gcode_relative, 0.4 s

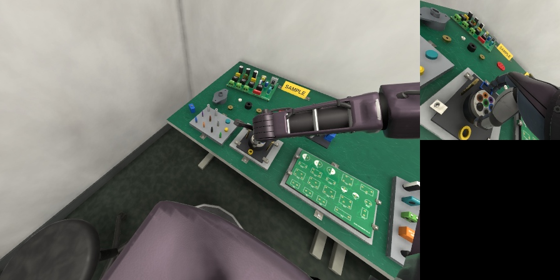R 460 21 809, 1 0 -100, 99 -13 1, 62, tips 13 2 105, 20 77 105, 5 78 105, -8 34 53, -18 33 48. Base. Camera 111 34 1254, 47 28 -84, 51 -86 0

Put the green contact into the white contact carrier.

G91 G1 X-0.5 Y-0.2 Z55.8 A0.0 B0.0 C0.0 S61.0
M100 (little) -0.4 0.1 1.1
